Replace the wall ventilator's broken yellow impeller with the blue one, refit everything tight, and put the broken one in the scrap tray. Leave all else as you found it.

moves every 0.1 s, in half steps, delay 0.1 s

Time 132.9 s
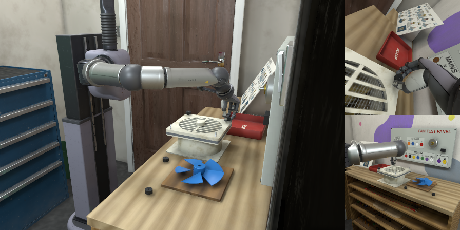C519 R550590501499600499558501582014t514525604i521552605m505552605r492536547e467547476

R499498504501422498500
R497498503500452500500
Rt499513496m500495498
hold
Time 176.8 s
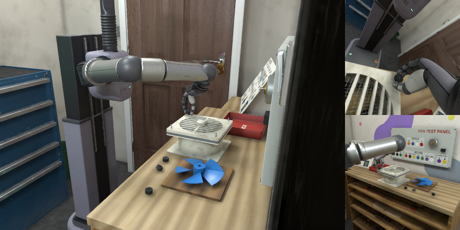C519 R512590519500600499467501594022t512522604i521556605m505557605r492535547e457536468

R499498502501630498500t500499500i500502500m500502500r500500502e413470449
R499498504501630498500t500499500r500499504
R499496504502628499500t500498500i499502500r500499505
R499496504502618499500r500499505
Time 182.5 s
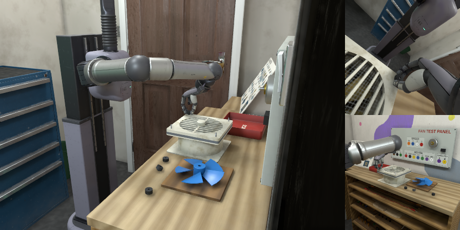C519 R512589519500600500415499553015t513526604i520553605m505554605r491536546e468538479

R498498501498496499500
hold
hold
R499498504e498480506
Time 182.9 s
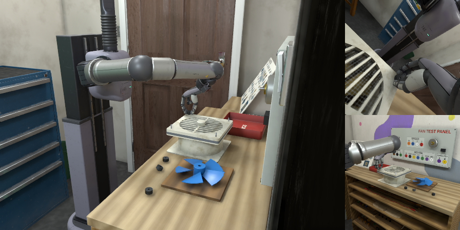C519 R512589519500600500413500549015t513526604i520553605m505554605r491536546e469538480

Re500456516
Re501438527
Re501434534
Re501434540
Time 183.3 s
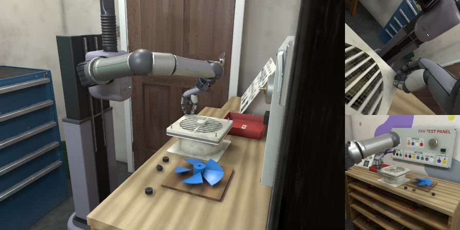C519 R512589519500600500413500549015t513526604i520553605m505554605r491536546e469529484

Re502438546
Re502442552
R498498501e502446559
Re503452563
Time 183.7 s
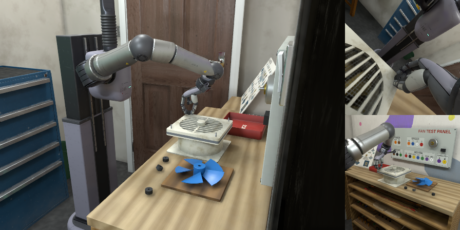C519 R512589520500600500413500549015t513526604i520553605m505554605r491536546e469518492

Re504458568
Re505464570
Rt499511497e507472572
R499498502500506500500t499505499i500498499m500497499e503480555
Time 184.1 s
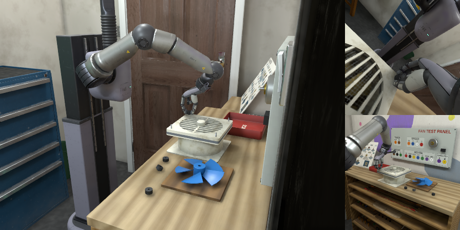C519 R512589519500600500413500549015t513526604i520553605m505554605r491536546e470511505

R499498502500518500500t500499500i500501500m500501500e499488527
R499498502500550500500t500499500i500502500m500502500
R498500501500586500500t500497500i500503500m500503500
R498498501498614499500t500497500i500504500m500504500
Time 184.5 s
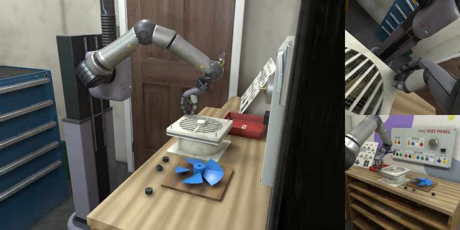C519 R512589520500600500424500565019t513524604i520554605m505555605r491536546e468508506

R498498501500626500500t500497500e448450471
R499498502501630498500i500503500r500499503
R499498502501630498500t500498500r501498505
R499498502500630500500r501498507e436446499
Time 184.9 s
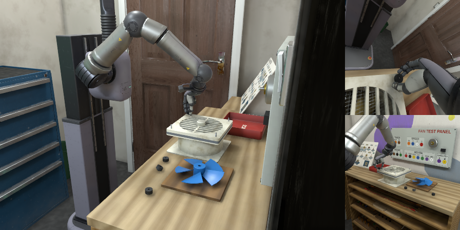C519 R512590520500600500491500600025t513521604i520558605m505559605r491535548e458499501

R499498502500630500500
R500498500500622500500r500500504
R498498499498612499500e450466507
R498498499498596499500
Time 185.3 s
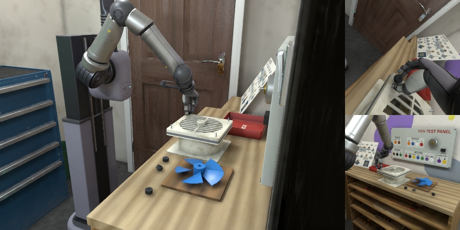C519 R512589520500600500565500576027t513520604i520559605m505559605r492534554e448491502

R498500499498582499500r500500501
R500500500500570500500
R500500500500566500500
R500500500498580499500
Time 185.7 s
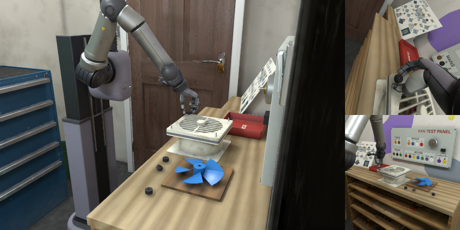C519 R512589520500600500594500535027t513520604i520559605m505559605r492534555e443491496

R500498500498602499500
R502496499498620499500
R502496501499628498500
R501498502499630498500
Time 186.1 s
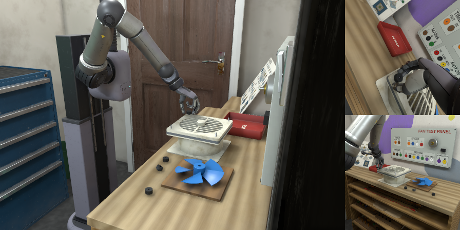C519 R512589519499600501596501472027t513520604i520559605m505559605r492534555e447494495

R500500500498630499500
R500500500498630499500
R500500500498630499500
R499500502498630499500
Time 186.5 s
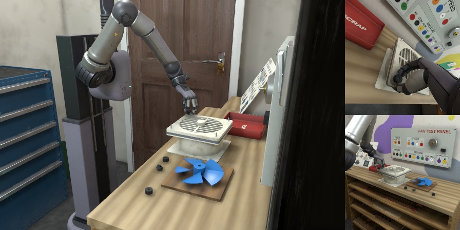C519 R512589519500600500546500411027t513520604i520559605m505559605r492534555e457496509

R497500503500628500500
R497500503499598502500
R498500501499554502500
hold
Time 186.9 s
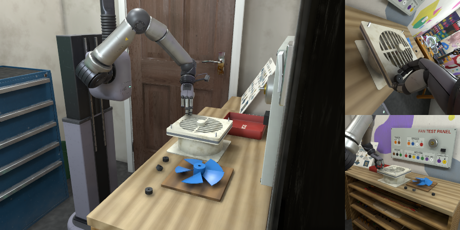C519 R512589520500600500477500403027t513520604i520559605m505559605r492534555e465502514

hold
hold
hold
Re495494511
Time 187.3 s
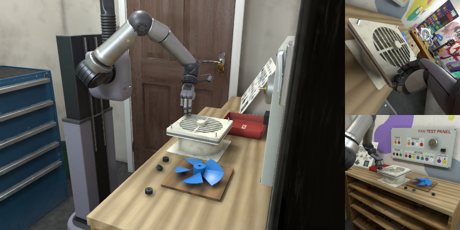C519 R512589520500600500473499404027t513520604i520559605m505559605r492534555e465502514

Re492490527
Rt500503500i500497500m500497500e490486537
Rt500505500i500496500m500495500
R499498502500498500500i500496500m500495500
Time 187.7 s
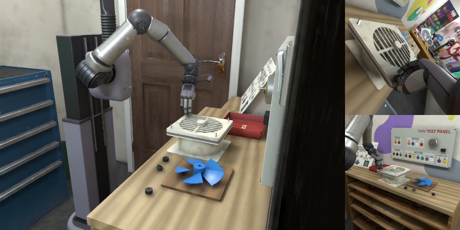C519 R512589520500600500474499404022t513522604i520557605m505557605r492534555e464500519

Rt500505500i500496500m500495500e500500494
R500498500500492500500t500499500i500496500m500496500
R500498500500456500500t500503499i500499500m500499499
R500498500500414500500t501509497i499498499m500497498r500500498
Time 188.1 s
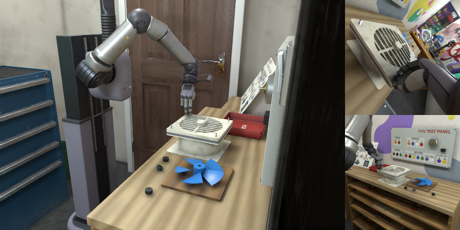C519 R512589520500600500482499402018t513522605i520553605m505553605r492534555e463500517

R498498501500382500500t501515495i499496498m500495497
R498498499500370500500r500500497e441460457
R498498499500368500500t500514496i500495499m500494498
R498498499500368500500r500500498
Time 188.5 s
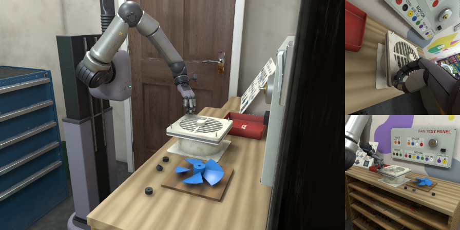C519 R512589520500600499555500416015t514525604i520552604m505553604r492534553e454493510

R500498500502368501500r500500498
R500498500502368501500t499513496r500500498
R500498500500368500500r500500498
R498500499500372500500
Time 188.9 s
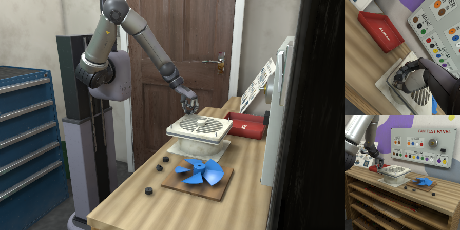C519 R512589520500600500599500483015t514525604i520552605m506553605r492534550e444492495

R500498500500392500500r500500498
R500498500500416500500
R500498500500428500500e515488550
R500498500500428500500t498512497r500501499
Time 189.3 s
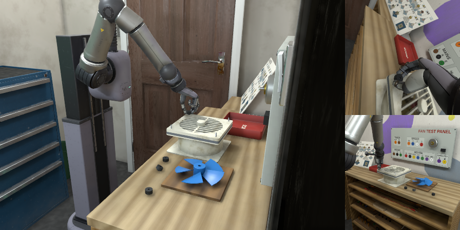C519 R512589520500600499591500541015t514525604i520552605m506553605r492534549e444490500

R500500500500418500500e530512511
R500500500500404500500
R500498500500390500500
R500500500499378502500t499512496r500501499e558542493
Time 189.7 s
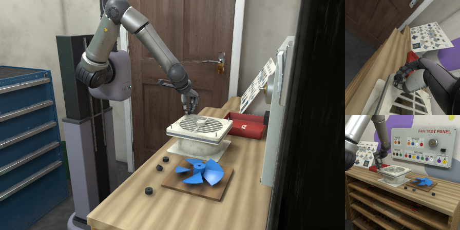C519 R512589520501600500554500584015t513525604i520552605m506553605r492535548e450493501

R500500500499372502500
R500500500499368502500e567556506
R499500502499368502500
R499500502499368502500
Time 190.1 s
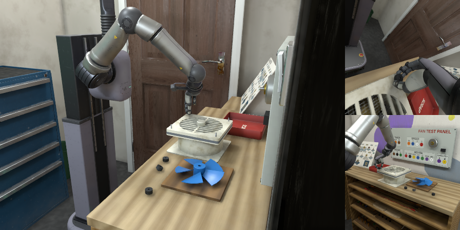C519 R512589520500600499476501597015t513526604i520552605m506553605r492536547e461503501

R499500502499370502500e555550532
R499498502501374502500
R499498502499410502500
R499500502500454500500
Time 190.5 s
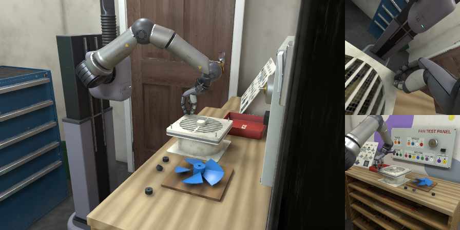C519 R512589520500600500416500554015t513526604i520552605m506553605r492536547e470510506

hold
hold
hold
R498498501500510500500t500507498i499497499m500496499
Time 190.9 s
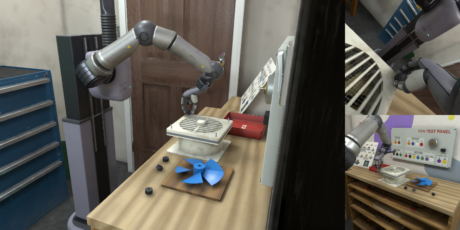C519 R512589520500600500413500549015t513526604i520552605m506553605r492536547e470511507

R498498501500526500500t500501500i500499500m500499500
R498498501500562500500t500499500i500501500m500501500e482482483
R499500502500596500500t500498500i500503500m500503500
R499498502500620500500t500497500i500505500m500504500
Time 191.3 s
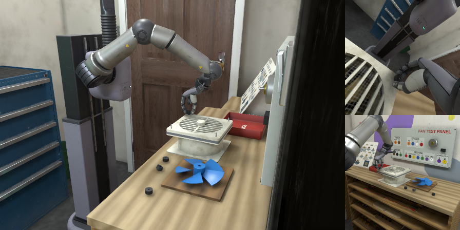C519 R512589520500600500433500574019t512523604i521554605m506555605r492536547e467508504

R499498502500628500500t501497500m500504500e443450472
R498498501500632500500i500503500r500500501
R498498501500630500500t500498500i500502500r500499504e436444492
R500498500501630498500
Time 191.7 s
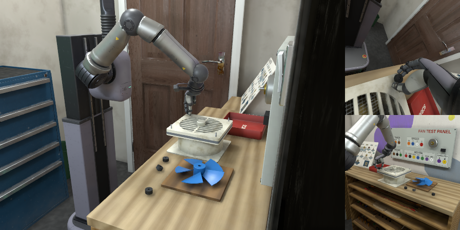C519 R512589520500600500508500600025t513520604i520558605m506559605r492536548e457499500

R500498500499628498500r500499505
R500498500498618499500r500499504e445460510
R498498499500606500500r500499504
R500500500500592500500
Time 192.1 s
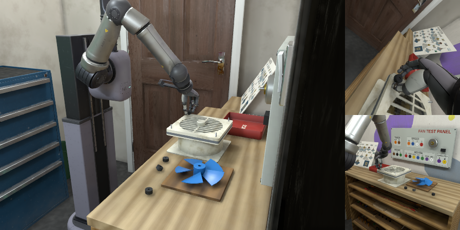C519 R512589520500600500574500568027t513520604i520559605m506559605r492534554e447491501

R500500500498580499500
R500500500498570499500
R499500502498568499500e487514451
R499500502500584500500
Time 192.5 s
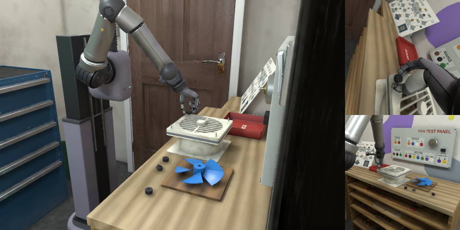C519 R512589520500600500596500526027t513520604i520559605m506559605r492534555e443491496

R500498500500606500500
R502496499498624499500
R502498501496630499500
R501498502496630499500
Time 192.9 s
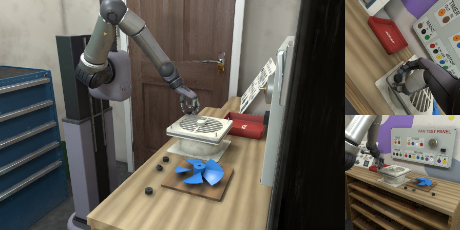C519 R512589520499600500590501457027t513520604i520559605m506559605r492534555e447492499

R499500502498630499500
R498500499501630498500
R498500499500630500500
R498500501500630500500e554538550
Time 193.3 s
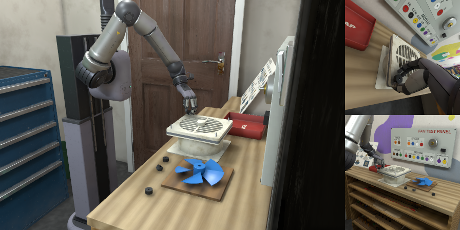C519 R512589519500600500531500405027t513520604i520559605m506559605r492534555e457495512

R497500503499622502500
R497500503498584501500
R498498501498542499500
R498498499500512500500
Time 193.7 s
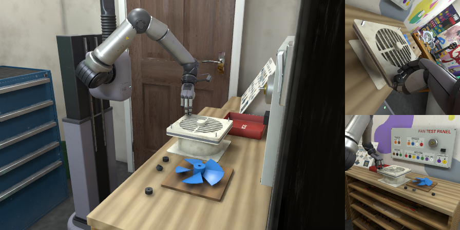C519 R512589520500600499474499403027t513520604i520559605m506559605r492534555e464501517

hold
hold
R499500502500498500500t500504500i499496500m500495500
Rt500505500
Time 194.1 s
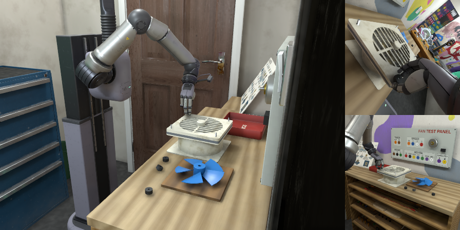C519 R512589520500600500473500404025t513520604i520558605m506558605r492534555e464501517

R499498502500496500500i500495500m500495500
R500498500500488500500t500504500i500495500m500495500
R500498500500452500500t500501500i500499500m499499500
R500498500500410500500t500507498i499498499m499497498r500500499e461466483
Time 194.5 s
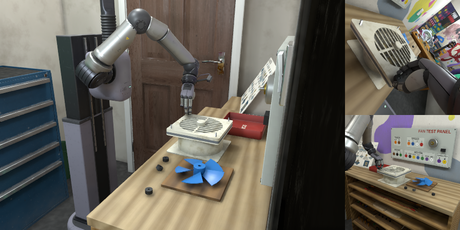C519 R512589520500600500484500401018t513523605i520553605m506553606r492534555e463500516

R500498500500380500500t501513496i499497498m499495497r500500497
R498498499500370500500i499496498
R498498499500368500500t500513496i500496499m500495498
R498498499500368500500r500500498e443478430
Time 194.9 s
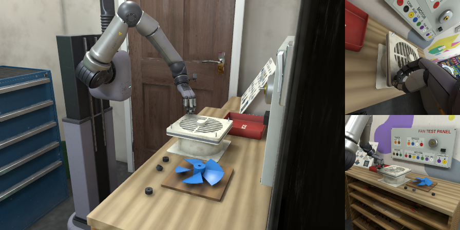C519 R512589520500600500557500418015t514525604i519553604m505552605r492534552e453493509

R498498499500368500500t499512496r500500498
R500498500500368500500t498512496i499496499r500500498
R500498500500370500500r500500498
R498500499500374500500
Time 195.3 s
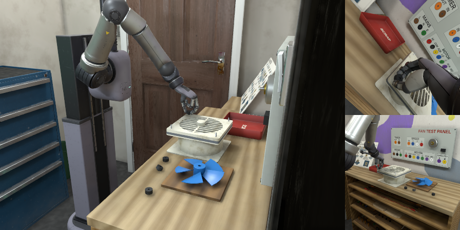C519 R512589520500600500599500485015t514525604i520553605m505553605r492534550e444493494

R500500500500396500500r500501498
R500498500500416500500
R502498501500428500500
R502498501500428500500
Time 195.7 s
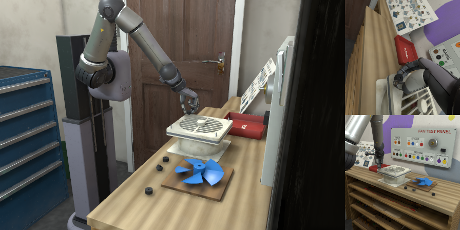C519 R512589520500600499591500542015t513526604i520553605m505553605r492535548e444490502

R500498500502416501500r500501499
R501500498502402501500e543524504
R500500500499386502500
R500500500499376502500
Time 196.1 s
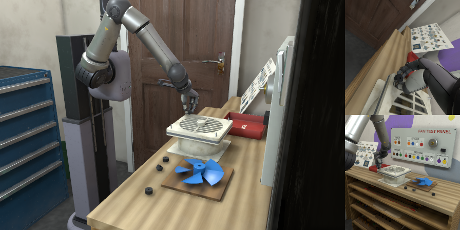C519 R512589520500600500552500585015t512526604i519553605m505553605r492536547e451493504

R500500500499372502500e564550493
R500500500500370500500
R499500502500370500500e563556511
R499500502500368500500
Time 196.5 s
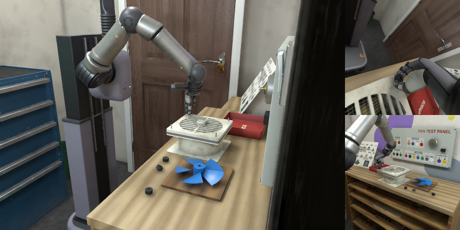C519 R512589520501600499474501597015t512526604i519553605m505553605r492536547e462502503

R499500502499368502500
R499498502499376502500
R499496502499416502500
R499494502499458502500e510514503
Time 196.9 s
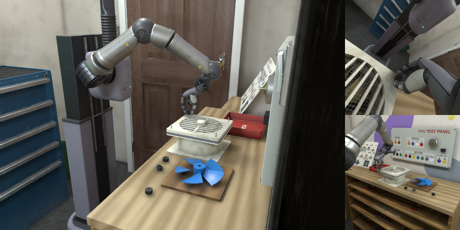C519 R512589520500600500416500554015t512526604i519553605m505553605r492536547e470510508

R499488502
R498484501
R499478502
R499476502
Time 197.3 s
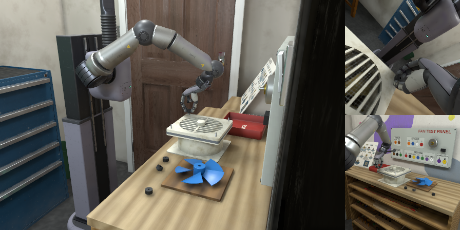C519 R512587520500600499413500549015t512526604i519553605m505553605r492536547e469510507

R499476502
R498480501
hold
R499494502
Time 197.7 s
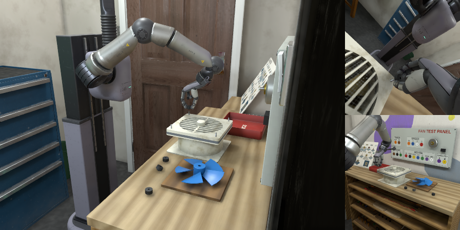C519 R512583520500600500413500549015t512526604i519553605m505553605r492536547e468508507

hold
hold
hold
R481496464500528500500t500510497i499495498
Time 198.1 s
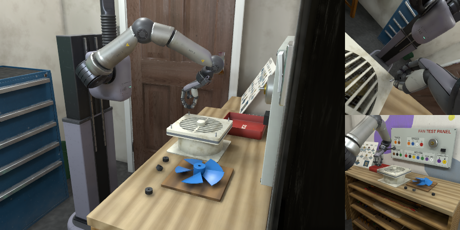C519 R512583520500600500413500549015t512526604i519553605m505553605r492536547e468508507

R463492425500556500500
R450492395501576498500e434460424
R446494387501580498500e429464426
R446496387500580500500e426470432
